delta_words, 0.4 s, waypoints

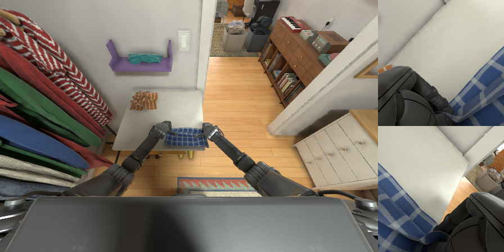R 103 740 425, 0 100 6, -4 -6 100, 0, tips 13 31 105, 19 41 105, 4 39 106, -11 39 102, -23 75 92. L -132 739 439, 0 100 6, -6 6 -100, 0, tips 14 -32 105, 18 -43 106, 4 -40 107, -10 -38 102, -24 -60 91. Base. Head 0 57. Camera 1580, 0 84 54, 100 0 0

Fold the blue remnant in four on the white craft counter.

R down 2 away 1 tipaway 1t501514495i499492497m500496497r500501500l500500500 L right 1 down 1 away 1 tipaway 1t500485495i499508497m500506497r500500500l500499500 B500500500
